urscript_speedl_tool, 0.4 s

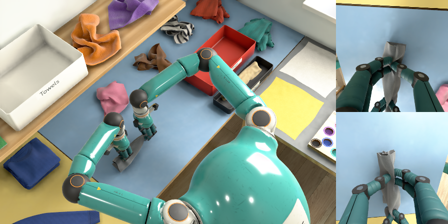R -150 1535 959, 3 100 -3, 75 -5 -66, 4, tips 0 -11 143, 12 10 145, -12 11 145. L -241 1535 862, 2 100 -2, -76 3 65, 0, tips 0 6 143, 12 -7 146, -12 -7 146. Base. Camera 1614, -3 82 57, 100 4 0

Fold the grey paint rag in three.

speedl(in_tool([0.001, -0.003, -0.067, 0.00, 0.00, -0.02]), a=5) # right
rq_move(255) # right
set_thumb([0.000, 0.000, 0.000]) # right
set_index([0.000, 0.000, 0.000]) # right
set_middle([0.000, 0.000, 0.000]) # right
speedl(in_tool([-0.001, 0.002, -0.070, 0.00, -0.01, 0.01]), a=5) # left
rq_move(255) # left
set_thumb([0.000, 0.000, 0.000]) # left
set_index([0.000, 0.000, 0.000]) # left
set_middle([0.000, 0.000, 0.000]) # left
set_base([0.000, 0.000, 0.000])
